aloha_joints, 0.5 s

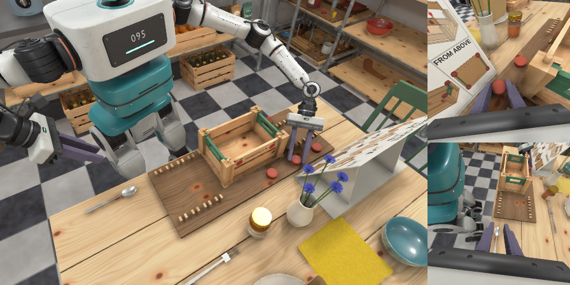R joints 103 116 -95 142 -61 76 -49, 249 -272 241, 15 55 -82, 96 -27 0, 27. L joints 64 45 -85 52 -47 49 -80, 627 274 37, 35 -62 -70, -87 -49 0, 40. Torso joints 359. Base. Camera 774 -357 801, -43 47 -77, 73 68 1
[1.116, 0.792, -1.479, 0.907, -0.827, 0.863, -1.405, 0.31, 1.803, 2.028, -1.651, 2.479, -1.073, 1.320, -0.859, 0.21, 0.359, 0.000, 0.000, 0.000]

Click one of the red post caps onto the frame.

[1.324, 0.918, -1.563, 1.120, -0.876, 0.905, -1.198, 0.23, 1.803, 2.028, -1.652, 2.480, -1.073, 1.319, -0.859, 0.21, 0.359, 0.000, 0.000, 0.000]
